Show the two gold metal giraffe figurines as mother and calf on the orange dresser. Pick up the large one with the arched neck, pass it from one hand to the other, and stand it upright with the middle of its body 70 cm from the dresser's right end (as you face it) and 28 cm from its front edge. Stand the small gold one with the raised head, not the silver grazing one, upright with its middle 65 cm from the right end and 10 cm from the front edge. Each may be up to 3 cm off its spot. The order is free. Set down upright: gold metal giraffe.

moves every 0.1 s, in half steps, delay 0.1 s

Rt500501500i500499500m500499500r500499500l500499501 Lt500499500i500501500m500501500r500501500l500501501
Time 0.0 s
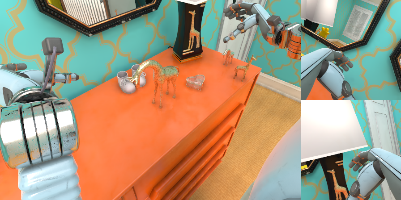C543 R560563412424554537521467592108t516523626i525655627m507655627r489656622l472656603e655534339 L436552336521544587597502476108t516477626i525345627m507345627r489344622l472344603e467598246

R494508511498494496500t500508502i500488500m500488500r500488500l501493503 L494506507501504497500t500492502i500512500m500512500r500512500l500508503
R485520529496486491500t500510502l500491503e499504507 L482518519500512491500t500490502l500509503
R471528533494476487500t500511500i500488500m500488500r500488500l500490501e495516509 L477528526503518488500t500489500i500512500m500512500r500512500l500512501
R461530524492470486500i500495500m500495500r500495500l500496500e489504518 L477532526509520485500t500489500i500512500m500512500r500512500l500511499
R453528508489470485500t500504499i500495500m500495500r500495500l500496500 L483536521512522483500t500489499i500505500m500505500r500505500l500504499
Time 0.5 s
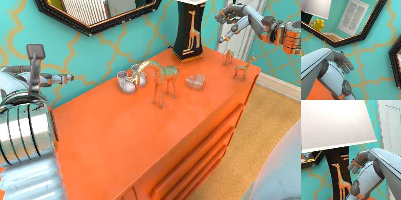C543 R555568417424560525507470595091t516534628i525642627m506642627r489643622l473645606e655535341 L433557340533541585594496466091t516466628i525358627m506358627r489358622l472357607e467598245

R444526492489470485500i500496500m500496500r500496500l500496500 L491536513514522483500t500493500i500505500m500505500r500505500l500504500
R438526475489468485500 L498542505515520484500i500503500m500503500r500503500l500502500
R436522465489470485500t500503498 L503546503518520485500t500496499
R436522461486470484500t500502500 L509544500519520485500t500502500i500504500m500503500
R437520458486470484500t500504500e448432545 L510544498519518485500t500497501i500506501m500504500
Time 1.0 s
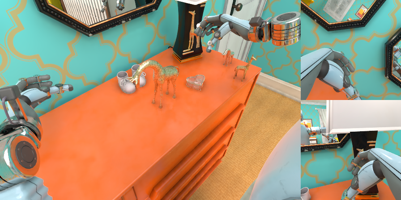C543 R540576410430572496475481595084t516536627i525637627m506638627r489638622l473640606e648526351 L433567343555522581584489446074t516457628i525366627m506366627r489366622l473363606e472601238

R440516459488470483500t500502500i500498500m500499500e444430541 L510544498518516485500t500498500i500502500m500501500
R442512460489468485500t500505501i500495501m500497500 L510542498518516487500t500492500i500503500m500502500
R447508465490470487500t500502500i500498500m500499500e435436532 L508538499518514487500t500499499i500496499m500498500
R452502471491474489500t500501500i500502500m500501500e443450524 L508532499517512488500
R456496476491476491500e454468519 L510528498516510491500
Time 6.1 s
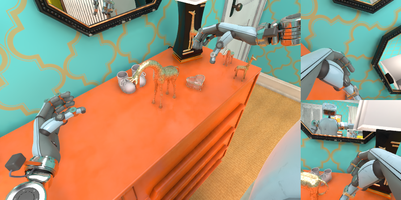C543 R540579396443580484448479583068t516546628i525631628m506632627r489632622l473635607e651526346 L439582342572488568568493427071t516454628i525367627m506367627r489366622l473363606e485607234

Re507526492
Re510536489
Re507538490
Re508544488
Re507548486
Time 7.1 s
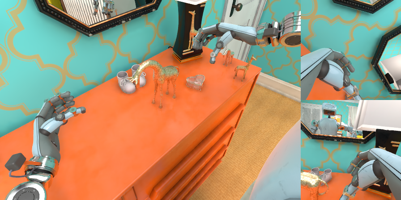C543 R540579396443580484448480583068t516546628i525631628m506632627r489632622l473635607e654549339 L439583342572489568568493427071t516454628i525367627m506367627r489366622l473363606e485607234

Re470606472
Re456612471
Re454592477
hold
hold
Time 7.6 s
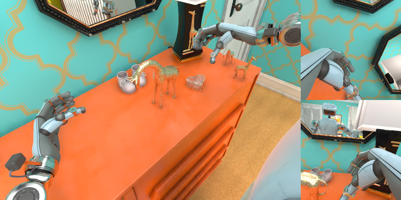C543 R539579396442580484448479583068t516546628i525631628m506632627r489632622l473635607e645576332 L439582342572489568568493427071t516454628i525367627m506367627r489366622l473363606e485607234

hold
R471500498492494497500
R436498498484488494500e463492578
R411498498480484489500e445486602
R404500495478482490500
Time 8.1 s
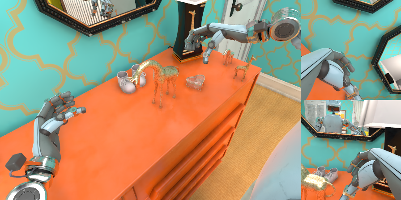C543 R531579395446580474443488581068t516546628i525631628m506632627r489632622l473635607e640576340 L439583342572488568568493427071t516454628i525367627m506367627r489366622l473363606e485607234

R409508488481482491500
R419522482483486492500
R441536476
R462546473
R475542474 L501498497
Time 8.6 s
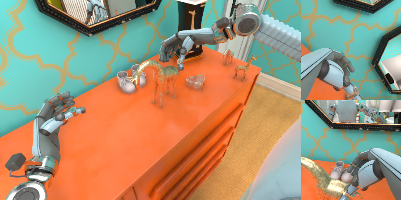C543 R510585390456579457433503574068t516546628i525631628m506632627r489632622l473635607e624575359 L439583342572489568568493427071t516454628i525367627m506367627r489366622l473363606e485607234

R481536478500500500500
R484528485
R489518490 L500500500
R496508495
R499502498
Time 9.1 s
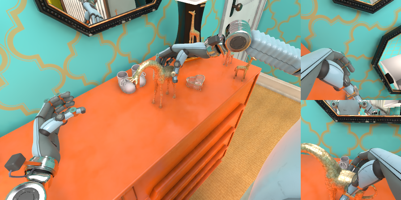C543 R506592386456579457433503574069t516546628i525631628m506632627r489632622l473635607e620582356 L439582342572489568568493427071t516454628i525367627m506367627r489366622l473363606e485607234

hold
Rt499501500
Rt499500500i500494500m500494500r500494500l500495500
Ri500488500m500488500r500488500l500489500
Ri500488500m500488500r500488500l500489500
Ri500488500m500488500r500488500l500489500
Ri500488500m500488500r500488500l500489500
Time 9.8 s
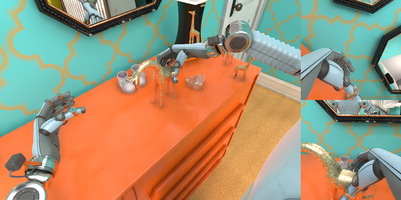C543 R506593386456579457433503574059t516546628i525621627m506621627r489622622l473625607e620582356 L439582342572488568568493427071t516454628i525367627m506367627r489366622l473363606e485607234

Ri500493500m500493500r500493500l500494500
Rt500506501i500500499m500502500r500499500
Rt501515501i499498499m500502499r500498499
Rt501523500i499492498m500499499r500497499
hold
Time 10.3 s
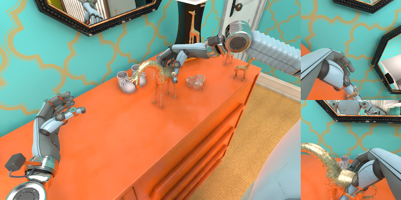C543 R506593385456579457433503574048t516549629i525613627m506615627r489616622l473616607e620582356 L439582342572488568568493427071t516454628i525367627m506367627r489366622l473363606e485607234

Rt500519498i499486498m500494499l500496500
Rt500518498i499484497m500493499
R500498500
R500488500
R500480500t500516498
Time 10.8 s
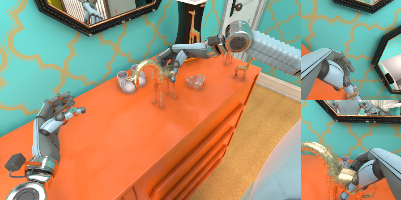C543 R506592385456579457433503574039t517557629i524614627m507612627r489618622l473612607e620582356 L439582342572488568568493427071t516454628i525367627m506367627r489366622l473363606e485607234

R500480500
hold
hold
hold
R475480489500500509500
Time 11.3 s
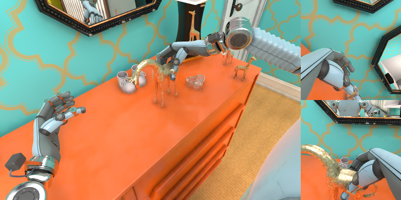C543 R506590386456579457433503574039t516557629i524614628m507611627r489618622l473612607e620581357 L439582342572488568568493427071t516454628i525367627m506367627r489366622l473363606e485607234

R448468477501500513500
R426464468500500511500
R417466463500500509500 L499500498
R414470460
R416476459501502502500
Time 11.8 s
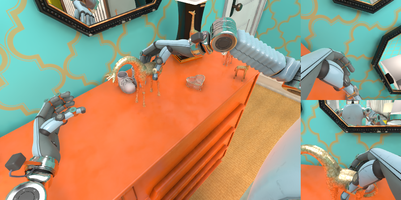C543 R489584379450576458433497574039t516556629i524614628m507611627r489618622l473612607e606586360 L439582342572489568568493427071t516454628i525367627m506367627r489366622l473363606e485607234

R423478460
R433480463499502503500
R444482468499502503500
R452484471499502503500
R463486477
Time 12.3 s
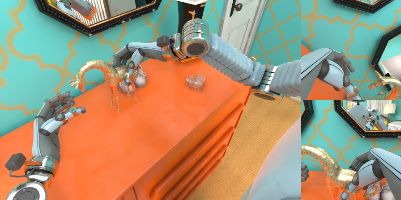C543 R469579369449576459435497576039t516557629i524614628m507611627r489618622l473612607e582589362 L439582342572488568568493427071t516454628i525367627m506367627r489366622l473363606e485607234

R475490483500502500500
R487492491
hold
R503494501499500503500
hold
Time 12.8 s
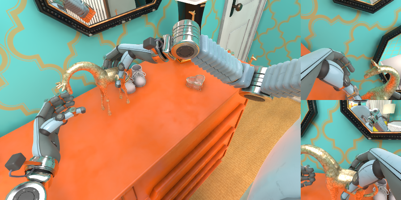C543 R464578366449576460436497576039t516556629i524614628m507611627r489618622l473612607e574589361 L439582342572488568568493427071t516454628i525367627m506367627r489366622l473363606e485607234

L505498502t500497500i500504500m500504500r500504500l500504500
L522496519t500495500m500502500
L543492537501498502500t500498500m500503500
L557488549503498501500t500494500i500505500m500503500
L558486551503498501500t500501500i500501500m500501500
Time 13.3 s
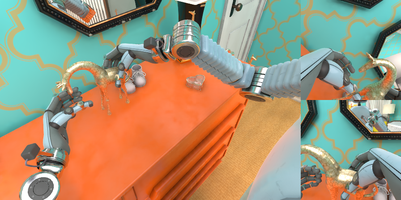C543 R464578366449576460436497576039t516557629i524614628m507611627r489618622l473612607e574589361 L447581349572488569568494427063t516450628i525371627m506370627r489370622l473367606e488608237

L551488545
L542492538i500498500e507502516
L533494529e496498506
L522496519e494498501
L512498508e496500500
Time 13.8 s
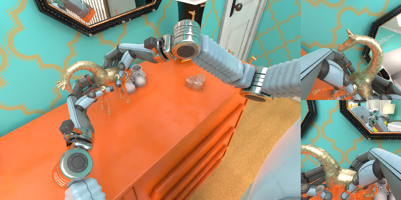C543 R464578366449576460436497576039t516556629i524614628m507611627r489618622l473612607e574589361 L456579359571488569569494428064t516451628i525371627m506370627r489370622l473367606e490609241

L505498502
hold
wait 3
Lt500488499i500512500m500512500r500512500l500512500
hold
Lt500488499i500512500m500512500r500512500l500512500
